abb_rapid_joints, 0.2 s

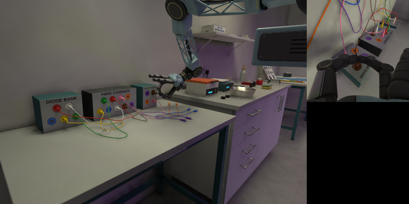R joints 4 79 -45 89 -71 -93 14, 780 -204 105, 48 69 -55, 7 60 80, 0, tips 0 -12 158, 30 125 157, 0 8 161, -30 125 156. Torso joints 710. Camera 68 702 330, 62 -74 -24, -76 -65 2
MoveAbsJ [3.6,78.9,-45.0,88.7,-71.2,-93.3,13.6], vmax, fine, tool0;
g_MoveTo 0.0;
Set_thumb [0.0,-12.3,158.2];
Set_index [30.3,124.9,156.8];
Set_middle [0.0,8.2,160.5];
Set_ring [-30.3,125.2,156.2];
Set_torso [710.4];

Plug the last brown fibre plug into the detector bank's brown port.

MoveAbsJ [3.7,79.0,-44.9,88.3,-71.2,-93.1,13.9], vmax, fine, tool0;
Set_thumb [0.0,-7.8,157.7];
Set_index [30.3,125.2,156.6];
Set_middle [0.0,3.4,160.2];
Set_ring [-30.3,125.8,155.7];
